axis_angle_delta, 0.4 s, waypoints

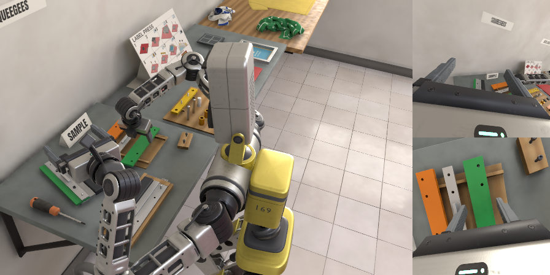R 444 -192 907, -1 -41 -91, -100 4 0, 66. L 398 259 1258, 86 -50 -7, -50 -87 2, 110. Base. Camera -77 853 1861, 19 -75 -63, -96 -29 5

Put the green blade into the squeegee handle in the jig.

right position: 0.0 0.1 -2.2
left position: 0.0 0.0 0.0
base: 0.0 0.0 0.0
